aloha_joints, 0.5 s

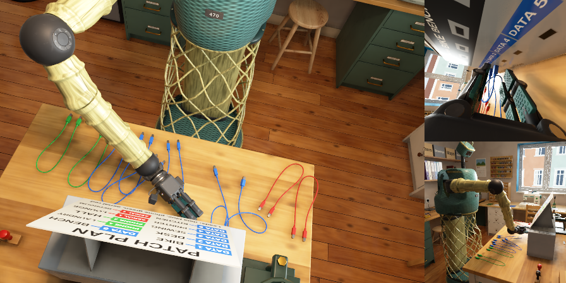R joints 96 15 28 99 -62 51 72, 759 75 81, 52 82 -22, -9 -21 -97, 30. Torso joints 789. Base. Camera 1090 75 1146, -50 1 -86, -19 98 12
[1.667, 0.263, 0.486, 1.728, -1.076, 0.898, 1.248, 0.27, 0.789, 0.000, 0.000, 0.000]

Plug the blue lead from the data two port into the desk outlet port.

[1.815, 0.137, 0.520, 1.958, -0.196, 0.990, 0.851, 0.27, 0.787, 0.000, 0.000, 0.000]
